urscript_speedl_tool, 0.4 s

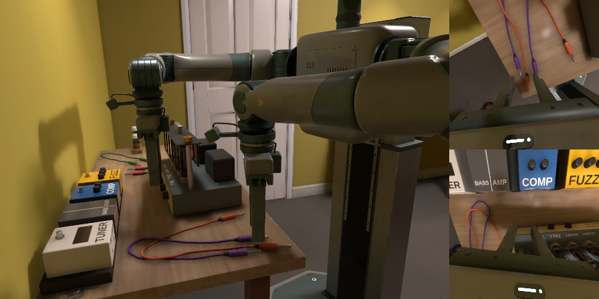R -184 274 748, 0 100 0, -9 0 100, 38. L 57 321 567, 0 100 0, 2 0 100, 50. Base. Camera 377, -1 26 96, 100 3 0

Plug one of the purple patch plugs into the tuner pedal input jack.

speedl(in_tool([-0.033, -0.093, 0.004, 0.01, 0.01, 0.14]), a=5) # right
rq_move(179) # right
speedl(in_tool([0.077, -0.026, -0.013, 0.01, 0.00, -0.22]), a=5) # left
rq_move(156) # left
set_base([0.000, 0.000, 0.000])
